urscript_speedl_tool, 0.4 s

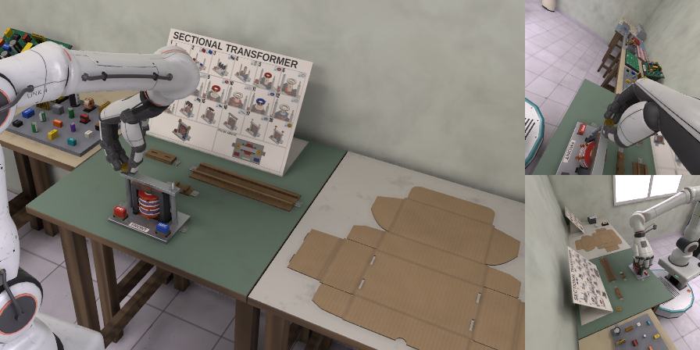R -265 764 1083, -1 100 -2, -80 0 59, 14, tips 22 47 176, 34 82 178, 8 82 178, -14 61 80, -31 60 72. Base. Camera 899, 3 58 81, 100 -5 0

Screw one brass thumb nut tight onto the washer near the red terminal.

speedl(in_tool([-0.001, 0.000, -0.002, 0.00, -0.02, 1.42]), a=5)
rq_move(255)
set_thumb([0.000, 0.000, 0.000])
set_index([0.000, 0.000, 0.000])
set_middle([0.000, 0.000, 0.000])
set_ring([0.000, 0.000, 0.000])
set_little([0.000, 0.000, 0.000])
set_base([0.000, 0.000, 0.000])
